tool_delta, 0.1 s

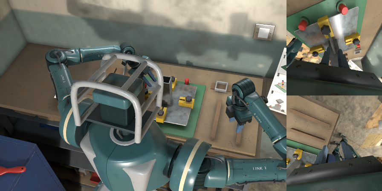R 265 1058 735, 0 100 0, 30 0 -96, 44. L -63 1116 1042, 45 88 -12, 69 -26 68, 24. Base. Camera 1280, -7 76 65, 100 9 0

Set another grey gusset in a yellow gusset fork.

R500500500 L516494494501505538500 B500500500
